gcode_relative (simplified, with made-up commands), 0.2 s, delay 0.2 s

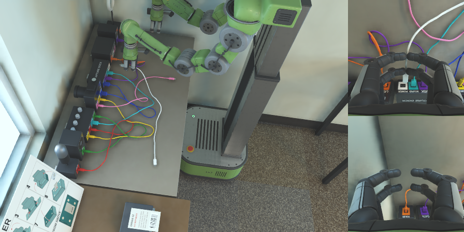R 441 -273 74, 0 0 -100, 0 100 0, 17, tips 18 -17 131, 18 17 130, -18 17 131, -18 -16 131. L 528 18 59, 0 3 -100, -1 100 3, 0, tips 19 8 131, 18 -6 132, -18 -8 131, -18 8 131. Base. Camera 274 1156 1337, 0 -57 -82, -99 -11 8

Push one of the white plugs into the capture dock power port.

T1 G91 G1 X0.0 Y0.0 Z0.0 A0.0 B0.0 C0.0 S17.7
T2 G91 G1 X0.0 Y-0.5 Z0.2
T2 M100 (thumb) 0.0 -1.0 -1.0
T2 M100 (index) 0.0 2.0 -2.0
T2 M100 (middle) 0.0 2.0 -1.0
T2 M100 (ring) 0.0 -2.0 -1.0
M100 (base) 0.8 -0.8 0.0
